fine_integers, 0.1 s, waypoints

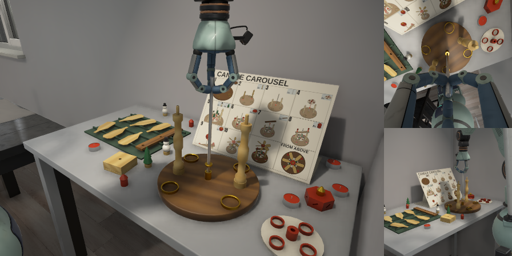R 439 -225 253, -1 -1 -100, -84 -55 2, 3, tips 0 -9 132, 8 5 132, -9 5 132. Base. Camera -28 -480 399, 76 50 -40, 55 -83 1
43876,-22482,25319,27504,-14852,-42,258,0,-901,13173,789,469,13192,-854,458,13174,0,0,0

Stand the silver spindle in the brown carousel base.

43891,-22458,24484,27505,-14855,-47,0,0,-39,12514,-440,-263,12144,377,-172,12126,10,0,0
